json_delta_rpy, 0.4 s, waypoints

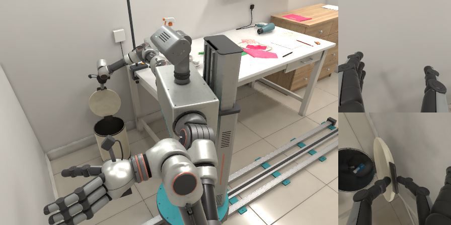R 465 -859 618, 21 -37 -90, -1 -93 38, 11, tips 0 -17 145, 23 102 129, 0 12 147, -23 103 129. L 438 503 1117, 99 8 -7, 6 -96 -27, 126, tips 0 76 145, 23 -74 147, 0 -74 147, -23 -74 147. Base. Camera 275 857 1535, -15 -80 -59, -97 22 -5

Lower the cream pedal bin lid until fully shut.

{"right": {"position": {"x": -0.1, "y": -0.1, "z": 0.1}, "rotation": {"roll": -0.2, "pitch": 0.0, "yaw": -0.1}, "grip": 0.00, "thumb": {"thumb_x": 0.0, "thumb_y": 6.0, "thumb_z": 0.5}, "index": {"index_x": 0.0, "index_y": 0.1, "index_z": -0.1}, "middle": {"middle_x": 0.0, "middle_y": -4.4, "middle_z": 0.2}, "ring": {"ring_x": 0.0, "ring_y": 0.5, "ring_z": -0.2}}, "left": {"position": {"x": 0.0, "y": 0.0, "z": 0.1}}, "base": {"forward": 0.1, "left": 0.1, "turn_left": 0.0}}
